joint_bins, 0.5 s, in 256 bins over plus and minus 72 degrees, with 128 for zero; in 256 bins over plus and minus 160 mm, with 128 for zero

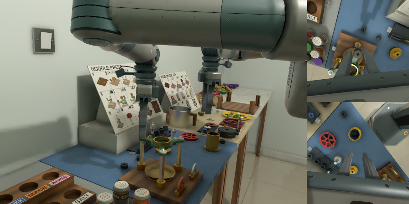R joints 81 52 -87 138 83 -92 49, 414 -222 190, -1 0 -100, -61 79 0, 32. L joints 92 28 -104 111 -93 77 109, 543 93 159, 0 0 -100, 45 -89 0, 36. Torso joints 775. Base. Camera 151 808 449, 44 -87 -22, -89 -46 5

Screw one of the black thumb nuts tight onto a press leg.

128 128 128 128 128 128 128 63 128 128 128 128 128 128 139 0 128 128 128 128
